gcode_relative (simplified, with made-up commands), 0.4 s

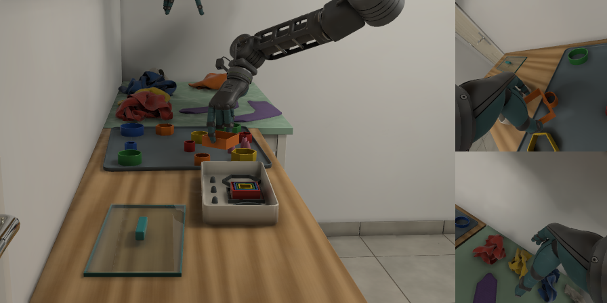R 432 -299 349, 1 1 -100, 100 0 1, 96, tips 15 -12 123, 21 106 124, 4 106 125, -13 107 122. L 365 379 84, 0 -1 -100, -58 -82 1, 42, tips 15 -9 124, 14 -86 125, 6 -45 63, -10 -42 56. Base. Camera 508 1805 447, -11 -96 -27, -99 11 2

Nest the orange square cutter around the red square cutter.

T2 G91 G1 X-12.2 Y94.4 Z-0.3 A0.6 B0.0 C12.6 S26.4
